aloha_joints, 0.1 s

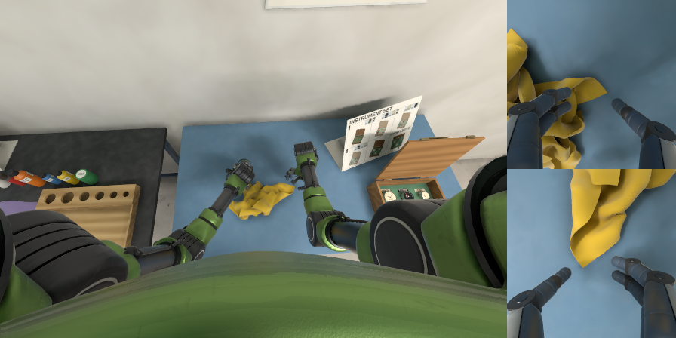R joints 3 6 72 -15 -107 -46, 425 -235 47, 0 22 -98, 77 62 14, 58, tips 0 -38 145, 12 36 146, -12 37 147. L joints -33 1 77 -27 -45 -136, 462 12 52, 0 -1 -100, 100 -5 0, 58, tips 0 38 145, 12 -37 146, -12 -37 147. Torso joints 816. Base. Head -4 66. Camera 91 -4 998, 41 -3 -91, -7 -100 0
[-0.581, 0.016, 1.346, -0.472, -0.786, -2.373, 0.46, 0.000, 0.038, 0.145, 0.012, -0.037, 0.146, -0.012, -0.037, 0.147, 0.050, 0.097, 1.249, -0.268, -1.862, -0.805, 0.46, 0.000, -0.038, 0.145, 0.012, 0.036, 0.146, -0.012, 0.037, 0.147, 0.816, 0.000, 0.000, 0.000, -0.069, 1.151]

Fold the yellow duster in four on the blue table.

[-0.592, 0.004, 1.367, -0.493, -0.818, -2.328, 0.45, 0.000, 0.038, 0.146, 0.012, -0.037, 0.146, -0.012, -0.036, 0.147, -0.080, 0.023, 1.347, -0.480, -1.770, -0.997, 0.46, 0.000, -0.038, 0.145, 0.012, 0.037, 0.146, -0.012, 0.037, 0.147, 0.816, 0.000, 0.000, 0.000, -0.069, 1.151]
